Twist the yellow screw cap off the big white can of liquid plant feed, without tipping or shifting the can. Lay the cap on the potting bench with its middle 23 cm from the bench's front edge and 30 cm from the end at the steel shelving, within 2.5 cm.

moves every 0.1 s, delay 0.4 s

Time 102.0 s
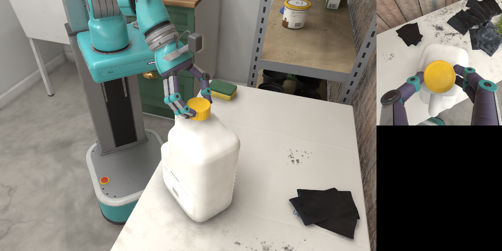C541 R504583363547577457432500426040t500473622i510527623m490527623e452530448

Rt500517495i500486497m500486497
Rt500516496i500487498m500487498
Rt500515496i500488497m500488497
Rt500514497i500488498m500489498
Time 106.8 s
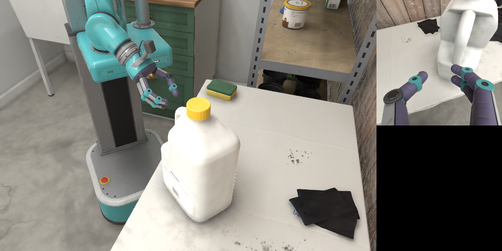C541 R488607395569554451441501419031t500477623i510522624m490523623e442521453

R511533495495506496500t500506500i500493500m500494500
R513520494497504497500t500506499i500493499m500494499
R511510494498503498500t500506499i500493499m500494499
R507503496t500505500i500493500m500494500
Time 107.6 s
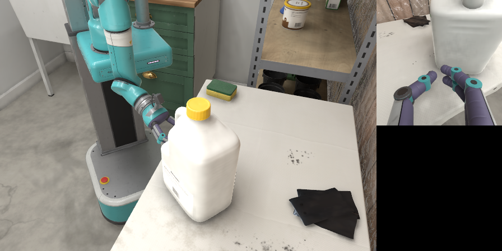C541 R494637394566538435430500428002t500491622i510507623m490509623e455550435

Rt500520487i500482490m500484491
Rt500521487i500482490m500484491
Rt500512493i500489494m500491496
Rt500504498i500497498m500497499
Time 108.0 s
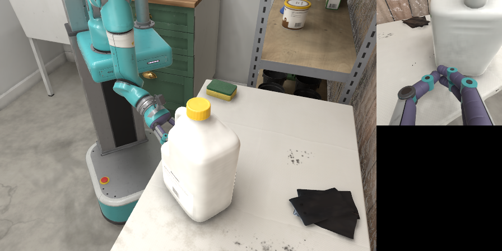C541 R494637393566537435430500428000t500495622i510504624m490505623e455550435

Rt500496502i500503501m500503502
Rm500503501
Rt500497501m500502501
hold
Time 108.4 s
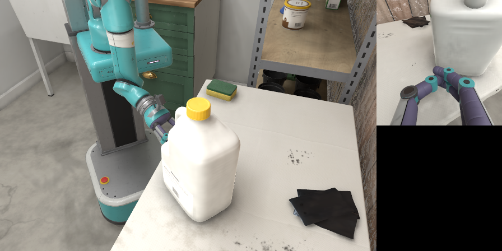C541 R494637393566538435430500428000t500501619i510498621m490500620e455550435

Ri500501500
hold
Rt500497500m500501500
Ri500502501
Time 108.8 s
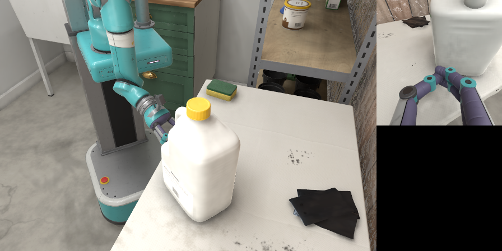C541 R494637393566537435430500428000t500499620i510500622m490503622e455550435

hold
hold
hold
hold
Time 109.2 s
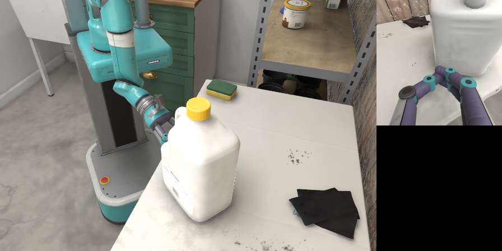C541 R494637393566538435430500428000t500498620i510501622m490503622e455550435

hold
Rt500497501
hold
R501500498
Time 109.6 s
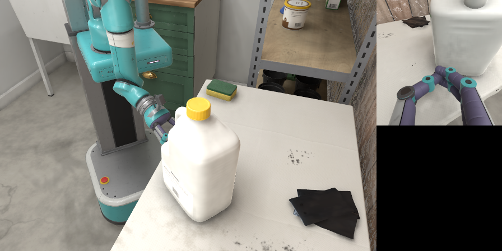C541 R494637393566537435430500428000t500497619i510501622m490503622e455550435

R503500493i500503501
R505500490
R505500489m500500501
R505500491m500499500
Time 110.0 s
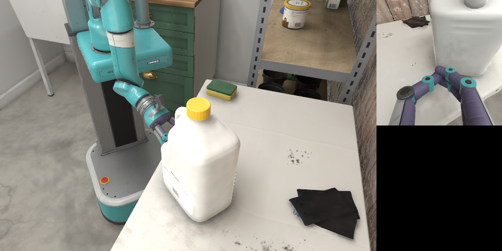C541 R494637393566538435430500428000t500497619i510501622m490503622e455550435

R505500493m500499500
R506500495
R506500496
R506500496
